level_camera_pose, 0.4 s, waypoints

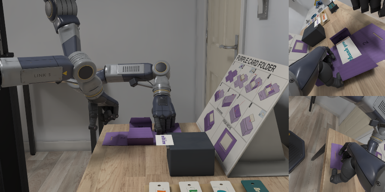R -146 311 915, -1 100 -5, 38 5 92, 30, tips 16 16 107, 16 78 107, 7 44 74, -10 41 66, -21 39 59. L 37 365 983, -6 100 1, -5 -1 100, 31, tips 16 -15 107, 16 -78 108, 6 -43 74, -10 -40 66, -21 -39 60. Base. Camera 363, 0 22 98, 100 2 0
R463578479499600495538505592030t500500500i500500500m500500500r500500500l500500500 L509591496494600501495499600031t500500500i500500500m500500500r500500500l500500500 B500500500

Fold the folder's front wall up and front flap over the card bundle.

R462582486500600495510505599031i499500501 L509595496493600500495499600030t497500501i500500501m500500499
